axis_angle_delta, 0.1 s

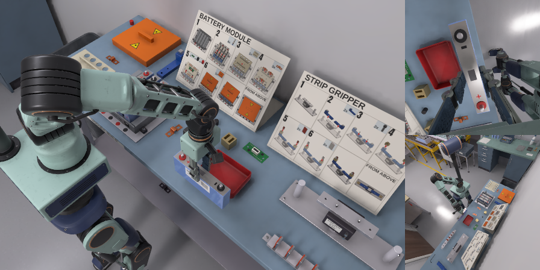R 277 -302 1009, -1 0 -100, -100 1 1, 33. Base. Camera -124 -682 1914, 44 41 -80, 68 -74 0

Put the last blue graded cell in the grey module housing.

position: 0.1 0.2 2.0; rotation: -0.57 -0.51 0.64 0.4; gripper: 2.1
base: 0.0 0.0 0.0
